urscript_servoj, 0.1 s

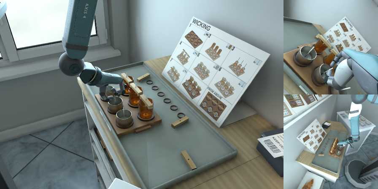R joints -21 81 118 -64 -4, 428 151 74, 14 0 -99, 90 40 13, 6, tips 17 32 107, 18 62 108, 6 44 70. Torso joints 936. Camera 426 -598 627, 11 81 -58, 99 -13 0
servoj([-0.3587, 1.4213, 2.0612, -1.1208, -0.0772])
rq_move(239)
set_thumb([0.017, 0.032, 0.107])
set_index([0.018, 0.062, 0.108])
set_middle([0.006, 0.044, 0.070])
set_torso([0.936])

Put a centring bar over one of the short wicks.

rq_move(240)
set_index([0.017, 0.062, 0.108])
set_middle([0.006, 0.044, 0.074])
